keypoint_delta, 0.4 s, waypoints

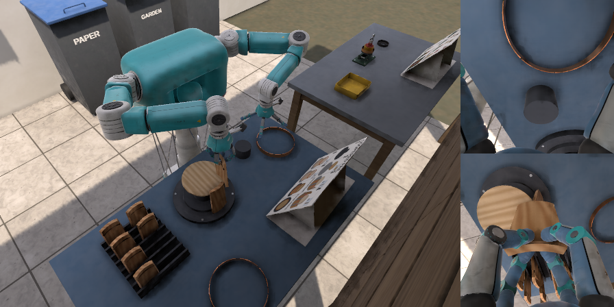R -24 749 619, 4 100 2, -28 3 -96, 14, tips 0 -14 120, 15 0 121, 0 14 120, -14 0 120. L 166 942 987, 1 100 -1, 98 -1 -22, 126, tips 0 105 99, 104 0 100, 0 -104 100, -104 0 100. Base. Camera 1067, 1 76 65, 100 -1 0

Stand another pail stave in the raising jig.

R542561551513499477505499513t500517489i473500480m501475483r524500484 L500500500t500500500i501500499m500498498r498500498 B500500500
